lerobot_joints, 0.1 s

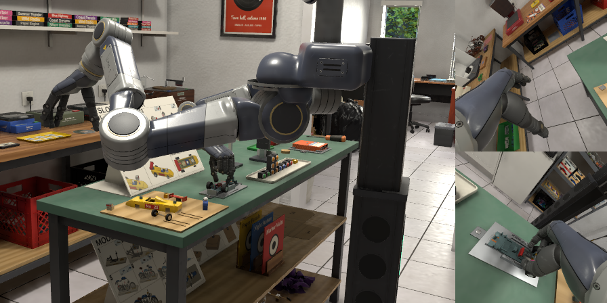R joints 50 89 -110 73 115 -105 -150, 393 -325 45, -4 0 -100, -99 16 4, 15, tips 15 26 125, 16 68 126, 6 44 74, -10 41 66, -22 40 58. L joints 32 83 -52 86 52 -99 37, 585 176 276, 0 0 -100, -100 0 0, 96, tips 15 12 123, 21 -106 124, 4 -106 125, -13 -107 122, -28 -104 102. Torso joints 588. Base. Camera -180 1237 499, 33 -92 -21, -94 -34 4
{"right_j1.pos": 50.1, "right_j2.pos": 89.1, "right_j3.pos": -110.0, "right_j4.pos": 73.1, "right_j5.pos": 114.5, "right_j6.pos": -104.5, "right_j7.pos": -149.5, "right_grip.pos": 16, "right_thumb_x.pos": 15.2, "right_thumb_y.pos": 25.6, "right_thumb_z.pos": 124.6, "right_index_x.pos": 15.6, "right_index_y.pos": 67.7, "right_index_z.pos": 125.7, "right_middle_x.pos": 6.2, "right_middle_y.pos": 43.8, "right_middle_z.pos": 74.0, "right_ring_x.pos": -10.0, "right_ring_y.pos": 40.5, "right_ring_z.pos": 65.6, "right_little_x.pos": -21.8, "right_little_y.pos": 40.2, "right_little_z.pos": 58.3, "left_j1.pos": 32.0, "left_j2.pos": 83.4, "left_j3.pos": -52.2, "left_j4.pos": 85.9, "left_j5.pos": 51.8, "left_j6.pos": -98.9, "left_j7.pos": 37.0, "left_grip.pos": 100, "left_thumb_x.pos": 15.1, "left_thumb_y.pos": 12.0, "left_thumb_z.pos": 123.1, "left_index_x.pos": 21.1, "left_index_y.pos": -105.7, "left_index_z.pos": 124.2, "left_middle_x.pos": 4.0, "left_middle_y.pos": -106.2, "left_middle_z.pos": 125.3, "left_ring_x.pos": -12.5, "left_ring_y.pos": -106.9, "left_ring_z.pos": 121.5, "left_little_x.pos": -28.1, "left_little_y.pos": -104.4, "left_little_z.pos": 102.2, "t1.pos": 587.7, "forward.pos": 0.0, "left.pos": 0.0, "turn_left.pos": 0.0}

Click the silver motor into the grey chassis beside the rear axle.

{"right_j1.pos": 50.1, "right_j2.pos": 88.6, "right_j3.pos": -110.2, "right_j4.pos": 72.8, "right_j5.pos": 114.1, "right_j6.pos": -104.2, "right_j7.pos": -149.7, "right_grip.pos": 16, "right_thumb_x.pos": 15.1, "right_thumb_y.pos": 25.8, "right_thumb_z.pos": 124.6, "right_index_x.pos": 15.4, "right_index_y.pos": 68.1, "right_index_z.pos": 125.7, "right_middle_x.pos": 6.4, "right_middle_y.pos": 43.7, "right_middle_z.pos": 73.8, "right_ring_x.pos": -10.0, "right_ring_y.pos": 40.3, "right_ring_z.pos": 65.0, "right_little_x.pos": -21.1, "right_little_y.pos": 39.2, "right_little_z.pos": 59.3, "left_j1.pos": 32.0, "left_j2.pos": 83.4, "left_j3.pos": -52.2, "left_j4.pos": 85.9, "left_j5.pos": 51.8, "left_j6.pos": -98.9, "left_j7.pos": 36.9, "left_grip.pos": 100, "left_thumb_x.pos": 15.1, "left_thumb_y.pos": 12.0, "left_thumb_z.pos": 123.1, "left_index_x.pos": 21.1, "left_index_y.pos": -105.7, "left_index_z.pos": 124.2, "left_middle_x.pos": 4.0, "left_middle_y.pos": -106.2, "left_middle_z.pos": 125.3, "left_ring_x.pos": -12.5, "left_ring_y.pos": -106.9, "left_ring_z.pos": 121.5, "left_little_x.pos": -28.1, "left_little_y.pos": -104.4, "left_little_z.pos": 102.2, "t1.pos": 587.7, "forward.pos": 0.0, "left.pos": 0.0, "turn_left.pos": 0.0}
